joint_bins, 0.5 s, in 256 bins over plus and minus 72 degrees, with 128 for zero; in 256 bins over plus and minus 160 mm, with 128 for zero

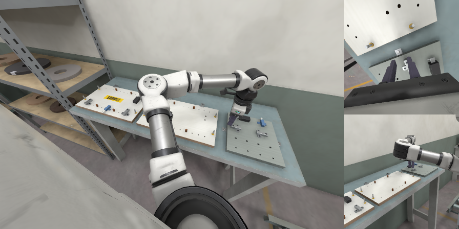R joints -49 104 87 105 75 90 35, 720 -39 54, -1 0 -100, 100 -2 -1, 29. Torso joints 578. Base. Head 28 46. Camera 241 38 493, 61 33 -72, 47 -88 0

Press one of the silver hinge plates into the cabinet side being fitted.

141 127 135 123 131 123 107 68 127 128 128 128 128 128
